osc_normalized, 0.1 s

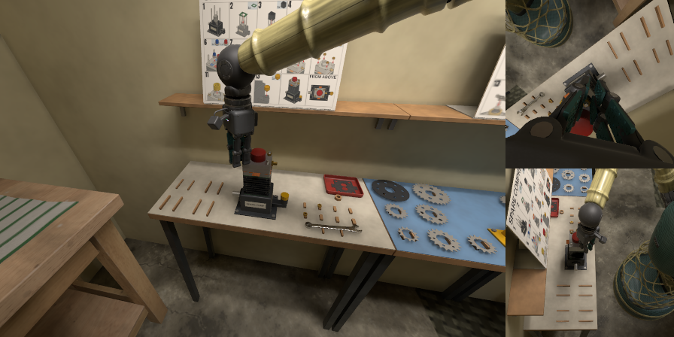R 605 50 220, 0 1 -100, 87 50 1, 12. Camera 138 2 509, 82 2 -57, 2 -100 0

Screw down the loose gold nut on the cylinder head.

[0.027, 0.006, 0.000, 0.004, 0.003, -0.304, 0.99]
